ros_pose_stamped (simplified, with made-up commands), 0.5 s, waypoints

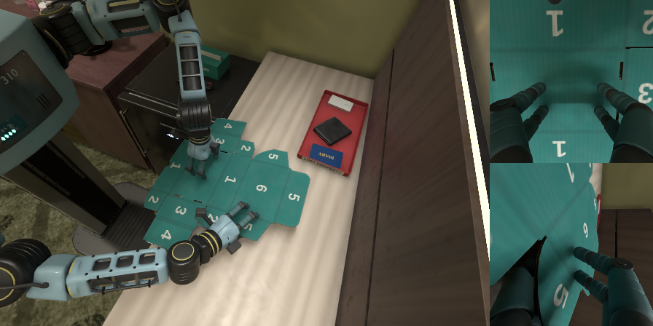R 662 65 905, 38 85 -37, 15 34 93, 7, tips 19 -13 128, 19 10 127, -19 11 127, -19 -10 127. L 469 167 890, 0 0 -100, 0 100 0, 67, tips 19 42 131, 19 -42 131, -19 -41 131, -19 42 131. Base. Camera 711 -170 1534, -17 51 -84, 93 37 4
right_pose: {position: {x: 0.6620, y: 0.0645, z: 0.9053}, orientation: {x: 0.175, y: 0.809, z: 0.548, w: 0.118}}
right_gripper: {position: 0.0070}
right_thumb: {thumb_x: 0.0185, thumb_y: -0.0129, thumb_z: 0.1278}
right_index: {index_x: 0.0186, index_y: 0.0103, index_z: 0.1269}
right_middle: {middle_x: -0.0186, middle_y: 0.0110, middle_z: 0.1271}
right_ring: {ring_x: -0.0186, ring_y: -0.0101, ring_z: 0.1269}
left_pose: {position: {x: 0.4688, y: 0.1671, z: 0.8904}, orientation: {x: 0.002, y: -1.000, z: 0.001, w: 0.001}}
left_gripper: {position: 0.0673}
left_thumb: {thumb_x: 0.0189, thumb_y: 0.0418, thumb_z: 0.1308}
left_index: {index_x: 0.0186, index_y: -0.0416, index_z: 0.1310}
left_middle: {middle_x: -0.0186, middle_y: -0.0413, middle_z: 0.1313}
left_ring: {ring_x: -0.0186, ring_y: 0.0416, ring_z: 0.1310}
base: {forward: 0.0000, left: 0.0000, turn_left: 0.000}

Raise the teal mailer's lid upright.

right_pose: {position: {x: 0.6577, y: 0.0624, z: 0.9073}, orientation: {x: 0.127, y: 0.813, z: 0.552, w: 0.135}}
right_gripper: {position: 0.0344}
right_thumb: {thumb_x: 0.0184, thumb_y: -0.0249, thumb_z: 0.1326}
right_index: {index_x: 0.0186, index_y: 0.0246, index_z: 0.1320}
right_middle: {middle_x: -0.0186, middle_y: 0.0247, middle_z: 0.1327}
right_ring: {ring_x: -0.0186, ring_y: -0.0267, ring_z: 0.1327}
left_pose: {position: {x: 0.4857, y: 0.1675, z: 0.8716}, orientation: {x: 0.002, y: -1.000, z: 0.002, w: 0.001}}
left_gripper: {position: 0.0670}
left_thumb: {thumb_x: 0.0188, thumb_y: 0.0419, thumb_z: 0.1307}
left_index: {index_x: 0.0186, index_y: -0.0417, index_z: 0.1313}
left_middle: {middle_x: -0.0186, middle_y: -0.0417, middle_z: 0.1313}
left_ring: {ring_x: -0.0186, ring_y: 0.0419, ring_z: 0.1310}
base: {forward: -0.0001, left: 0.0000, turn_left: 0.000}
